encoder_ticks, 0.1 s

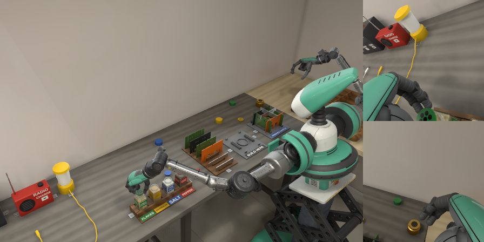R joints -10 85 67 110 106 -81 33, 446 -358 301, 14 45 -88, 99 -5 13, 60, tips 16 9 125, 24 84 125, 6 84 125, -10 41 66, -22 39 59. L joints 140 96 -103 58 73 -72 1, 383 795 120, 0 -1 -100, -75 -66 1, 27, tips 14 -25 124, 24 -65 125, 6 -68 125, -10 -43 56, -22 -41 51. Torso joints 168. Base. Camera -500 1246 1130, 66 -51 -56, -61 -79 0
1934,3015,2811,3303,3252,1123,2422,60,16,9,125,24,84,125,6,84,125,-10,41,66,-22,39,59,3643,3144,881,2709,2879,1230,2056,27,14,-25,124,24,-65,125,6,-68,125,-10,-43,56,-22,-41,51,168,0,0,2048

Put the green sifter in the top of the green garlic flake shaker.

1934,3014,2811,3303,3252,1123,2422,60,15,9,125,24,84,125,6,84,125,-10,41,66,-21,39,59,3637,3150,877,2715,2883,1239,2059,12,16,-44,119,23,-56,122,6,-57,122,-10,-43,56,-21,-41,51,168,0,0,2048
